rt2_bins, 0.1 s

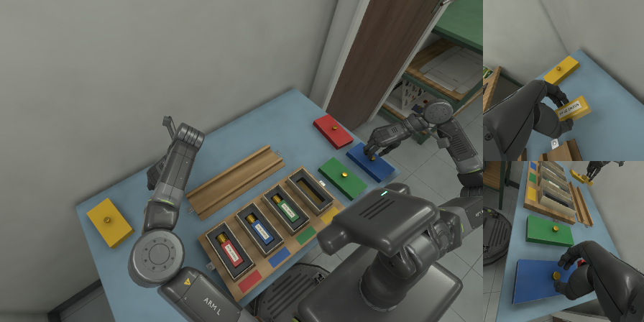R 322 -456 864, 0 1 -100, 50 86 0, 27, tips 15 26 124, 23 68 125, 6 68 125, -10 40 66, -22 39 60. L 655 223 900, 14 0 -99, -3 -100 0, 27, tips 15 -27 124, 24 -69 125, 6 -69 125, -10 -41 58, -21 -40 52. Base. Camera 206 227 1586, 45 -31 -84, -58 -81 -1

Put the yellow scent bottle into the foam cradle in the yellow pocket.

0 128 128 128 128 128 128 182 128 128 128 128 128 128 128 128 128 128 128 128 128 128 128 123 121 129 128 128 113 222 128 128 128 128 128 128 128 128 128 128 128 128 128 128 128 128 128 128
